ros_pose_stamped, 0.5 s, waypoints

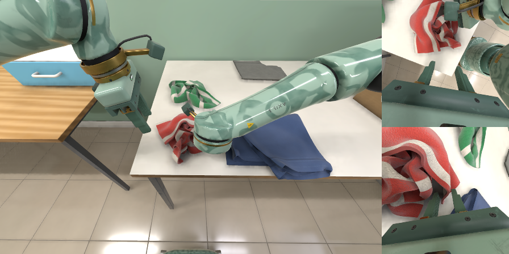R 537 -65 31, 64 -10 -76, 63 -50 59, 30. L 466 113 161, 3 -19 -98, -98 -18 0, 50. Base. Head 0 49. Camera 243 0 386, 66 0 -75, 0 -100 0
right_pose: {position: {x: 0.5373, y: -0.0646, z: 0.0311}, orientation: {x: 0.822, y: 0.454, z: 0.273, w: 0.209}}
right_gripper: {position: 0.0300}
left_pose: {position: {x: 0.4658, y: 0.1127, z: 0.1610}, orientation: {x: 0.766, y: -0.636, z: 0.074, w: 0.063}}
left_gripper: {position: 0.0497}
base: {forward: 0.0000, left: 0.0000, turn_left: 0.000}
head: {pan: 0.000, tilt: 0.849}

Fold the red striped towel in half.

right_pose: {position: {x: 0.5381, y: -0.0635, z: 0.0321}, orientation: {x: 0.822, y: 0.454, z: 0.273, w: 0.209}}
right_gripper: {position: 0.0130}
left_pose: {position: {x: 0.4658, y: 0.1126, z: 0.1610}, orientation: {x: 0.766, y: -0.636, z: 0.074, w: 0.063}}
base: {forward: 0.0000, left: 0.0002, turn_left: 0.000}
head: {pan: 0.002, tilt: 0.848}
